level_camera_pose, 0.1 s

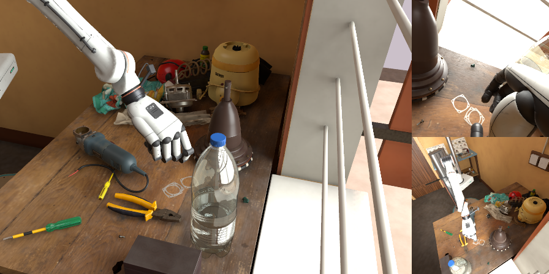R -86 659 860, 4 100 8, 82 1 -58, 28, tips 23 32 155, 23 101 156, 9 62 105, -14 57 93, -30 55 85. Base. Camera 1511, 2 56 83, 100 -3 0
R478665465504600508582501442028t500500500i500500500m500500500r500500500l500500500 B500500500

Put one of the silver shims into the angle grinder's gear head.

R482666465507599507573500432028
